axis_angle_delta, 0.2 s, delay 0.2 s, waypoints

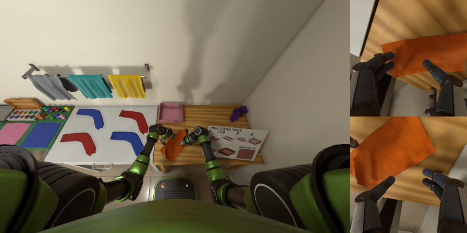R 431 -96 97, 12 3 -99, 30 -95 0, 58, tips 0 -38 146, 12 37 147, -12 37 147. L 458 57 90, -12 -4 -99, 51 -86 -3, 60, tips 0 39 145, 12 -38 147, -12 -38 146. Base. Head 0 57. Camera 102 0 1020, 54 0 -84, 0 -100 0

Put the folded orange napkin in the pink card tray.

right position: -1.5 2.0 -1.0; rotation: 0.07 -0.11 0.99 15.5; gripper: 6.0; thumb: 0.0 -0.1 0.0; index: 0.0 0.0 0.0; middle: 0.0 0.1 0.0
left position: 3.0 -1.5 -2.5; rotation: -0.13 0.02 0.99 11.9; gripper: 6.1; thumb: 0.0 0.1 0.0; index: 0.0 0.0 0.0; middle: 0.0 0.0 0.0
base: 0.0 0.0 0.0
head: 0.7 -0.1
